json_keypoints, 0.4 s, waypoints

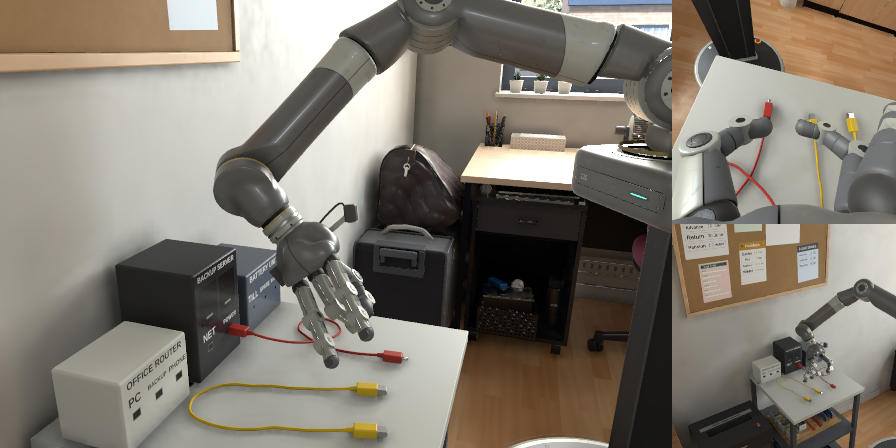R 540 22 78, -61 34 -71, 38 92 12, 28, tips 0 -27 158, 30 125 157, 0 25 160, -30 125 157. Base. Camera 740 754 468, -19 -93 -30, -98 20 1
{"arm": {"points": [613.6, -19.2, 164.2, 531.4, 0.1, 75.6, 549.4, 44.0, 81.4], "thumb": [0.0, -26.6, 157.9], "index": [30.3, 124.8, 156.8], "middle": [0.0, 24.5, 160.1], "ring": [-30.3, 124.9, 156.6]}, "base": [0.0, 0.0, 0.000]}

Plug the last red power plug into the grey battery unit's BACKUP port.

{"arm": {"points": [620.7, 7.9, 140.9, 535.6, -2.1, 53.6, 537.3, 45.0, 59.4], "thumb": [0.0, -26.5, 157.8], "index": [30.3, 125.0, 156.6], "middle": [0.0, 24.6, 160.0], "ring": [-30.3, 124.2, 156.5]}}
